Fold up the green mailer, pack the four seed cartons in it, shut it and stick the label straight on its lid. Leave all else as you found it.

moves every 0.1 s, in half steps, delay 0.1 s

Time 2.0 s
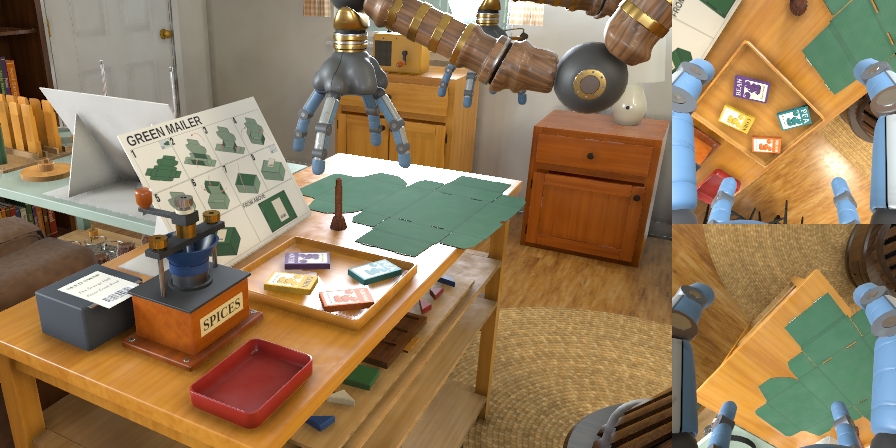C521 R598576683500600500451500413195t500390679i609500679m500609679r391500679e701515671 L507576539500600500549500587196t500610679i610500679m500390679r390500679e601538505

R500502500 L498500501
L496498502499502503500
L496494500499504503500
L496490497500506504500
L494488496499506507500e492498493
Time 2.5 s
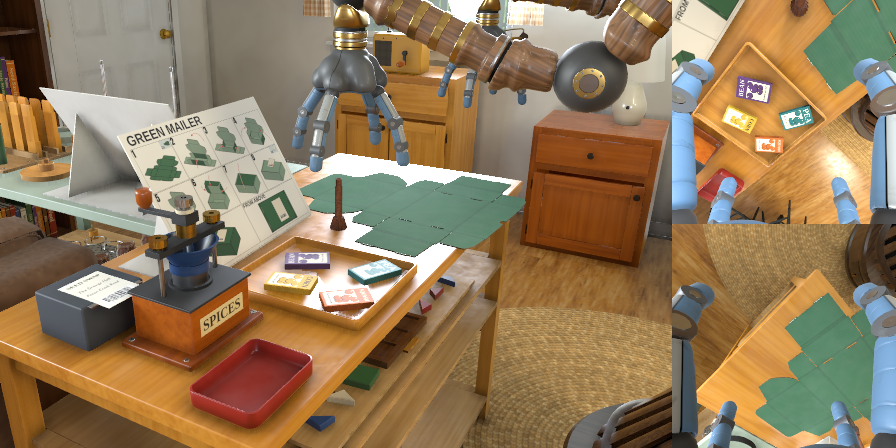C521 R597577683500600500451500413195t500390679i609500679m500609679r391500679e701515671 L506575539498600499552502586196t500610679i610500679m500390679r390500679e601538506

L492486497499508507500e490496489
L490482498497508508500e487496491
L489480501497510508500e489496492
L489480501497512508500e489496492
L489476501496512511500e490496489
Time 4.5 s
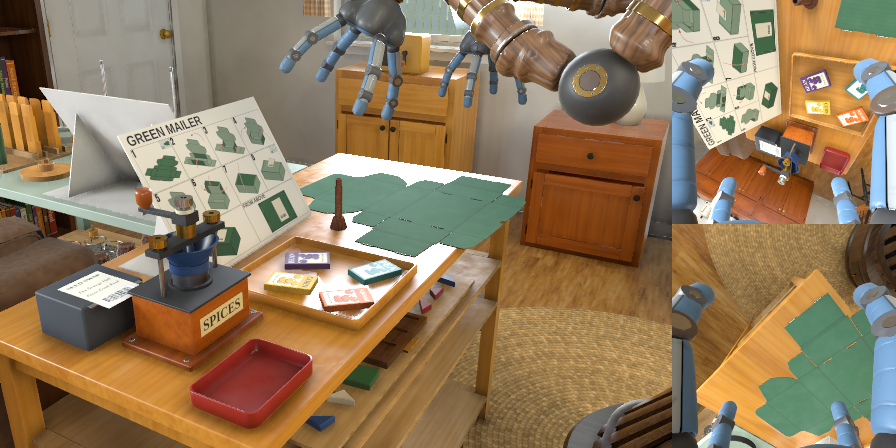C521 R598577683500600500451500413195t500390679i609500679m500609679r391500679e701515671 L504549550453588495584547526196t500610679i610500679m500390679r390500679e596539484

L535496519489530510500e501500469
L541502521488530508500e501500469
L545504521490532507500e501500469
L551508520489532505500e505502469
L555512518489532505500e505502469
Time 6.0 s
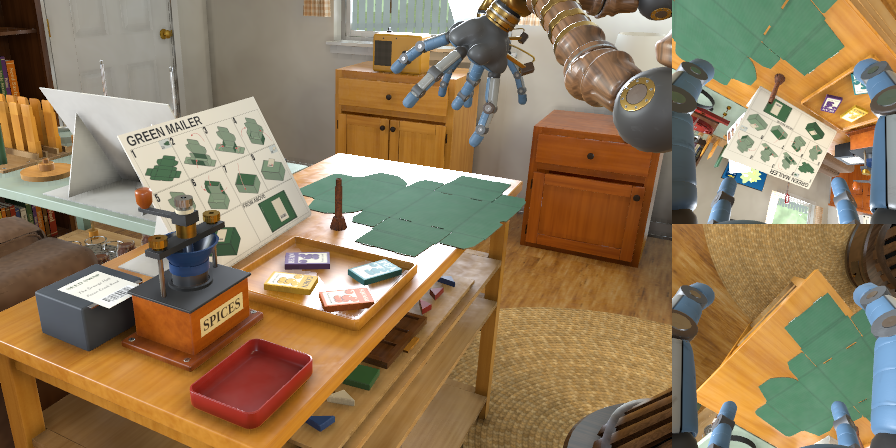C521 R598577683500600500451500413195t500390679i609500679m500609679r391500679e701515671 L554560566447583519561553441196t500610679i610500679m500390679r390500679e607542457

L581520504496526495500e519504480
L582518501496526495500e522504481
L580518500495526494500e523504483
L578516501497524493500e522504485
L577512499497522495500e522506485
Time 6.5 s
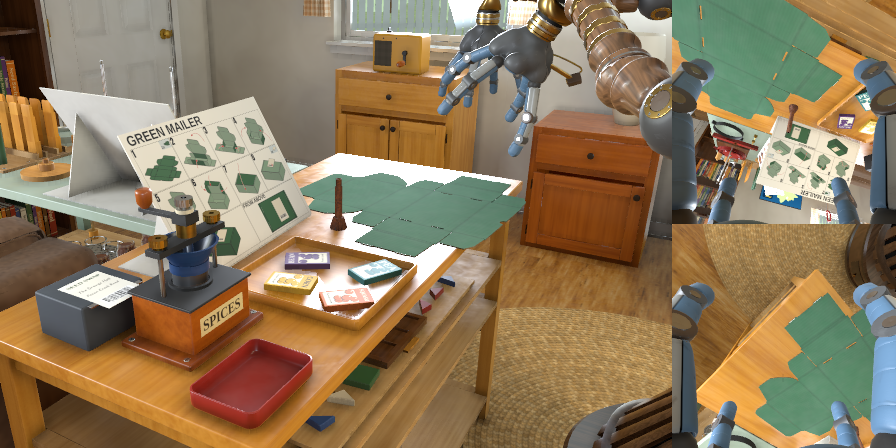C521 R598576683500600500451500413195t500390679i609500679m500609679r391500679e701514671 L576565567456586528547548426196t500610679i610500679m500390679r390500679e613542451

L574510498498522496500e523506487
L570508498499520494500e523506487
L567506497499520494500e524504489
L563504497500518496500e522504490
L558504497500516496500e521504492
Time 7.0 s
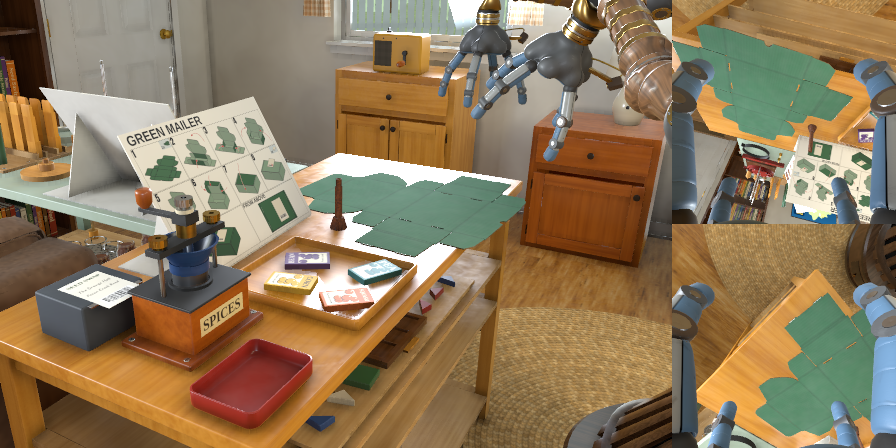C521 R598577683500600500451500413195t500390679i609500679m500609679r391500679e701515671 L595566567465587535533546418196t500610679i610500679m500390679r390500679e618543446

L554502497500514496500e519504493
L549500497500514496500e517504494
L545500497500512496500e515504495
L540502496500510496500e514504496
L534500497500508496500e512504497
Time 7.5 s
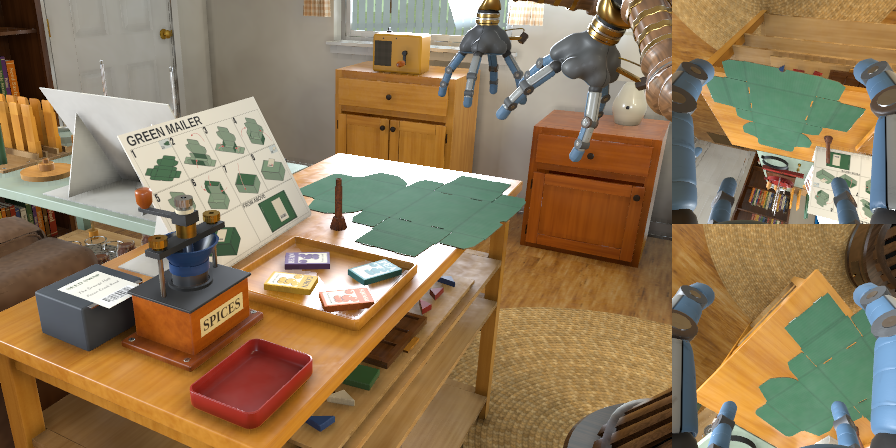C521 R598577683500600500451500413195t500390679i609500679m500609679r391500679e701515671 L608566567472588538525545414196t500610679i610500679m500390679r390500679e622544444

L527500496501508497500e511502495
L522500496501506497500e509502496
L516500497501504497500e506502499
L512500497e504502500
hold
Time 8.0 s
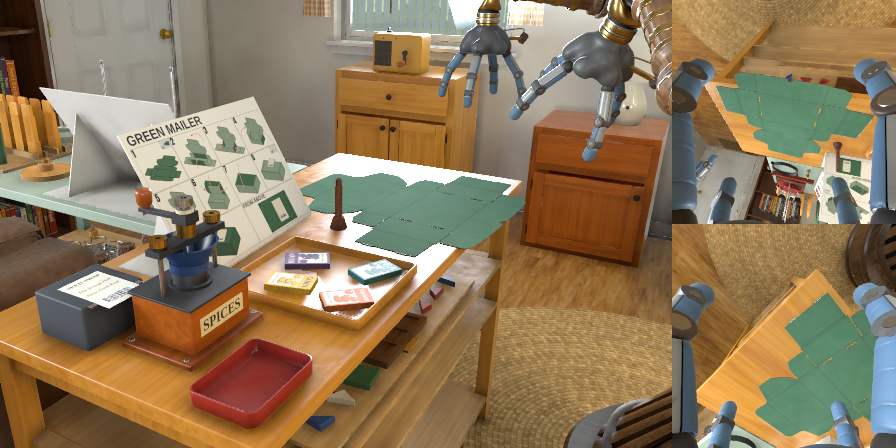C521 R598577683500600500451500413195t500390679i609500679m500609679r391500679e701515671 L614566567476588540521545413196t500610679i610500679m500390679r390500679e624544442

L501502497
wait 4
L503502496
L502502495
hold
hold
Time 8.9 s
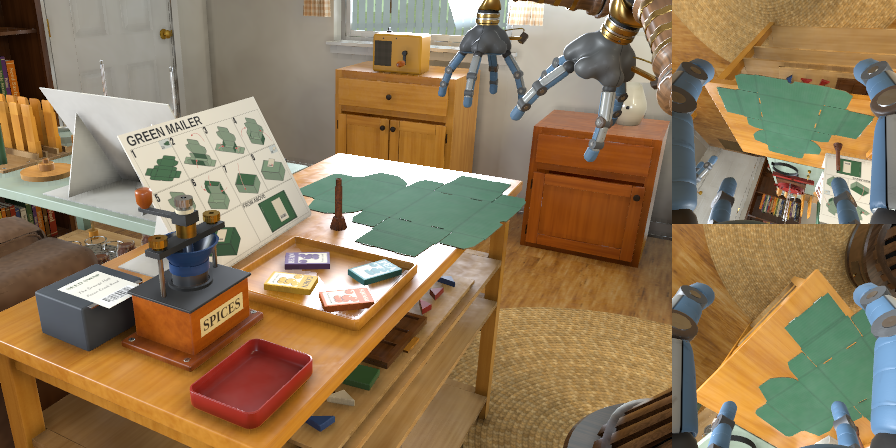C521 R598577683500600500451500413195t500390679i609500679m500609679r391500679e701515671 L614566566476588540521545413196t500610679i610500679m500390679r390500679e624543442

R497500493
R469496468
R440492440500502500500
R427490424500504500500
R427492424
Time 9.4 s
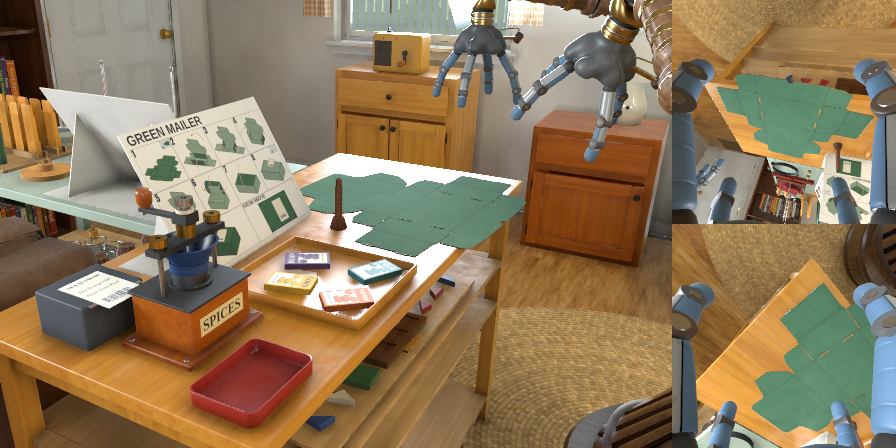C521 R589575675500600499450500414195t500390679i609500679m500609679r391500679e690514669 L614566567476588540521545413196t500610679i610500679m500390679r390500679e624544442

R427490426501502502500
R429490425501502502500e425484482
R430490427501504502500e423480481
R427490426
R427492426500502500500
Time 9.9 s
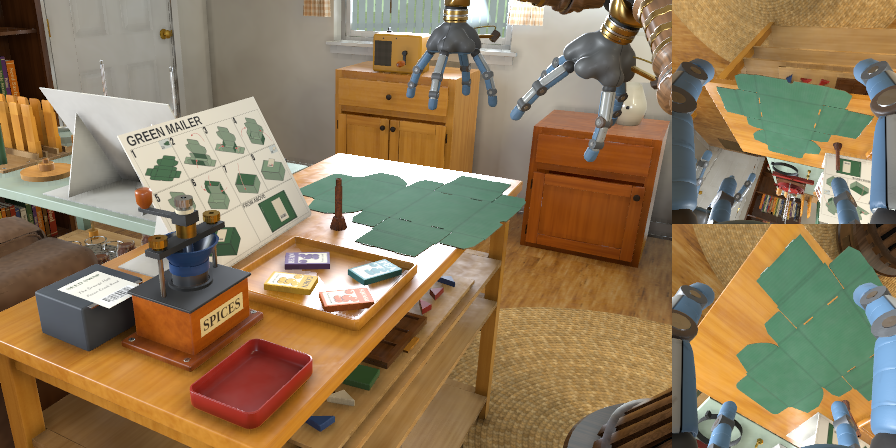C521 R569573655500600500447500415195t500390679i609500679m500609679r391500679e670511664 L614566566476588540521545413196t500610679i610500679m500390679r390500679e624543442

R428490428500502500500
R430490427501502502500
R430492427499504503500
R430492427e425472458
R434490431501502502500e429470458
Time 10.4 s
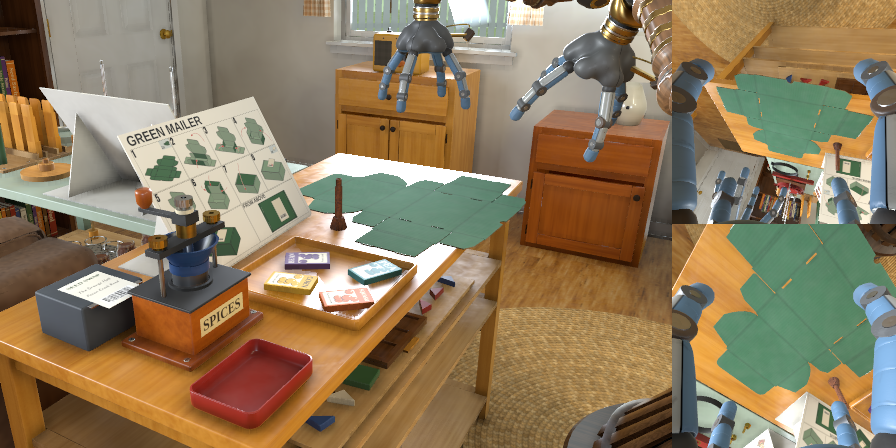C521 R549570635501600499445500417195t500390679i609500679m500609679r391500679e648505653 L614566566476588540521545413196t500610679i610500679m500390679r390500679e624543442

R460494457e457482470
R489498485e487494491
hold
hold
hold
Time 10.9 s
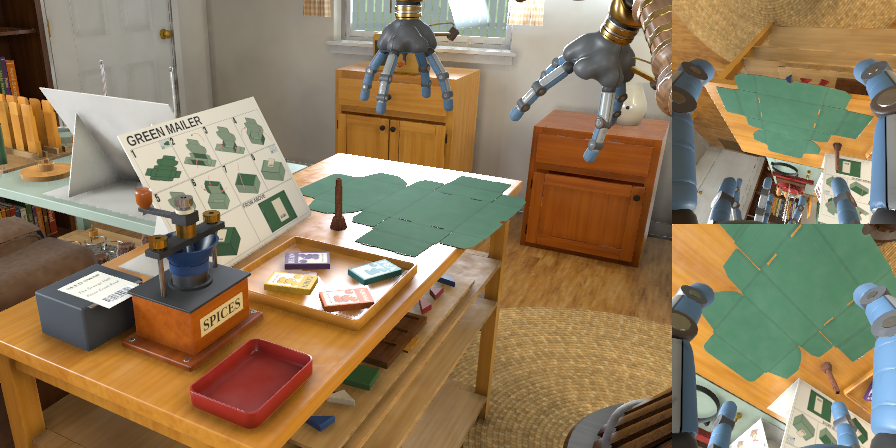C521 R541569628501600500444501417195t500390679i609500679m500609679r391500679e643502649 L614566566476588540521545413196t500610679i610500679m500390679r390500679e624544442

L502502499
R501502497
R503502496
hold
hold
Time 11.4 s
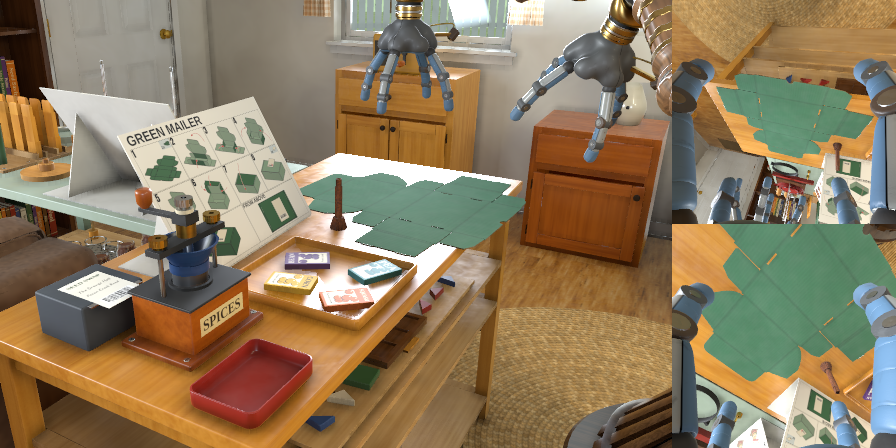C521 R541569628500600500444500417195t500390679i609500679m500609679r391500679e643503649 L613566566476588540521545413196t500610679i610500679m500390679r390500679e624544442

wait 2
Rt500498499i502500499m500502499r498500499
Rt500491495i509500496m500509496r491500496
Rt500482488i519500489m500519489r481500489
Rt500477483i525500485m500525485r475500485
Rt500480484i521500486m500521486r479500486
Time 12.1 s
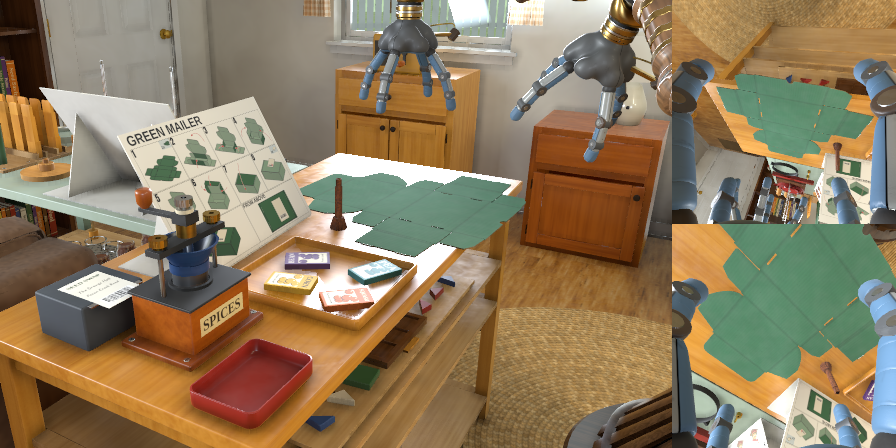C521 R541569628500600500444500417195t500378671i621500673m500621673r379500673e643503649 L614566566476588540521545413196t500610679i610500679m500390679r390500679e624544442

Rt500488490
Rt500497497
hold
Rt500501500
R503502501 L502504499
R503510501e499508498 L502512499e501508502
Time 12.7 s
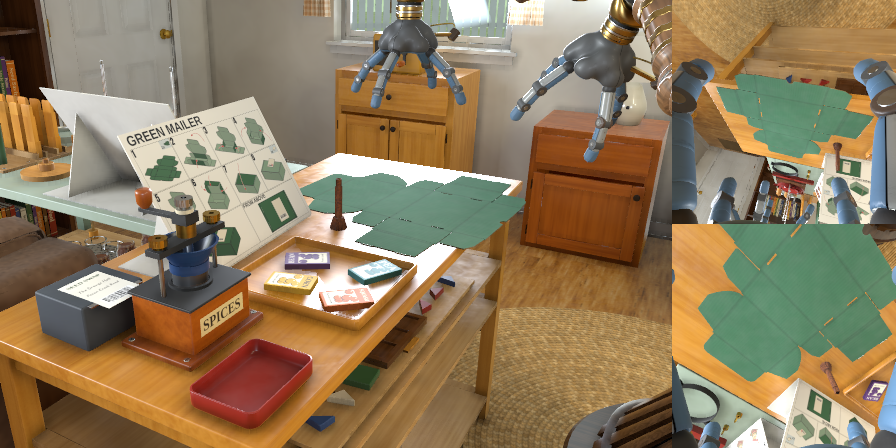C521 R541569628500600500444500417195t500363659i638500662m500638662r362500662e643503649 L614566566476588540521545413196t500610679i610500679m500390679r390500679e624544442

R502522499e499520498 L502522499e501522502
R502532499e497530499 L503532501e502534504
R502540499e497536499 L503540501e501540502
R502548499e498542496 L502548499e499540498
R502554499e498544496 L502554499e498540496
